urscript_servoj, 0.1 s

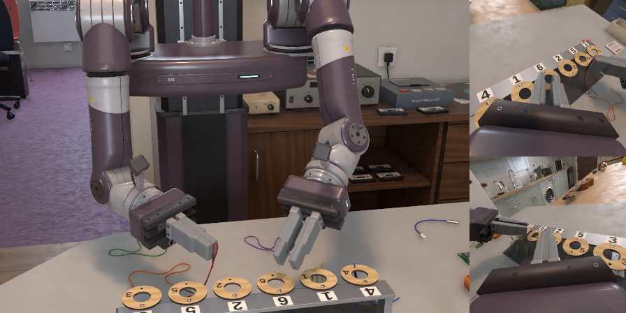R joints 4 65 33 73 -42 -75 -169, 609 -83 901, 79 59 -15, 59 -80 -10, 0. L joints -4 46 63 37 -66 -35 -142, 634 32 888, 62 -56 -55, -67 -74 0, 14. Torso joints 766. Base. Camera 1310 -164 1303, -92 16 -35, 17 98 0
servoj([0.0692, 1.1400, 0.5723, 1.2790, -0.7346, -1.3064, -2.9451]) # right
rq_move(255) # right
servoj([-0.0701, 0.8018, 1.0985, 0.6400, -1.1464, -0.6065, -2.4823]) # left
rq_move(217) # left
set_torso([0.766])
set_base([0.000, 0.000, 0.0000])

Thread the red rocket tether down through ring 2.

servoj([0.0382, 1.2379, 0.5451, 1.1639, -0.7331, -1.3476, -2.9945]) # right
rq_move(254) # right
servoj([-0.0699, 0.8056, 1.0984, 0.6366, -1.1441, -0.6075, -2.4846]) # left
set_base([0.000, 0.000, -0.0002])
